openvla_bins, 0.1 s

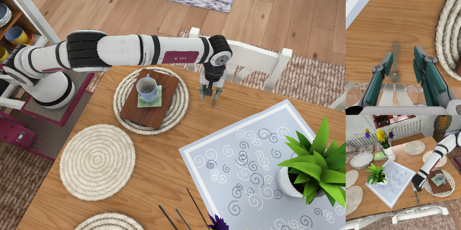R 145 -83 881, 6 43 90, -95 -24 18, 40. Camera 1639, -7 -40 -91

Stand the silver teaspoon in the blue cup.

134 131 131 130 129 131 85
